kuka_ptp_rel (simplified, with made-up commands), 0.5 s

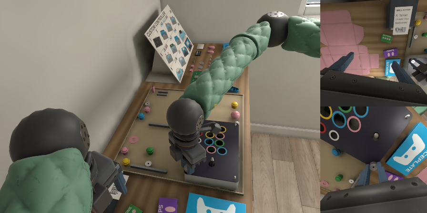R joints 92 17 -93 101 -90 87 -159, 699 130 878, 0 0 -100, -89 46 0, 21. L joints 106 62 -93 105 100 -98 43, 741 394 1043, 0 0 -100, 0 -100 0, 110. Torso joints 554. Base. Camera 514 461 1447, 46 -61 -65, -84 -52 -11

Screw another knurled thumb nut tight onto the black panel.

R: PTP_REL {A1 -0.19, A2 -0.03, A3 -0.14, A4 -0.10, A5 -0.18, A6 -0.07, A7 2.69}
R: GRIP(0.0)
